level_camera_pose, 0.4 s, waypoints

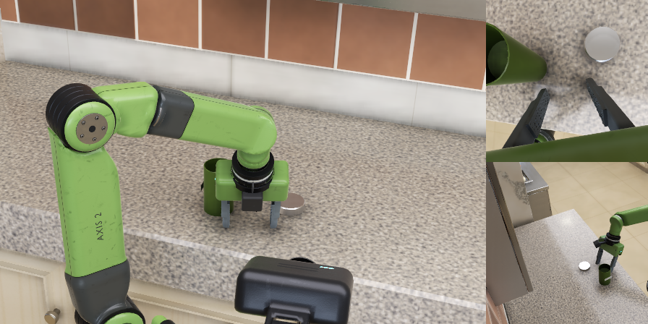R 29 748 1124, 0 92 39, 100 0 1, 67. Camera 758, 1 49 87, 100 -2 0
R507687531500592539600500501067

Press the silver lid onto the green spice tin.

R511683531504592539600500491067
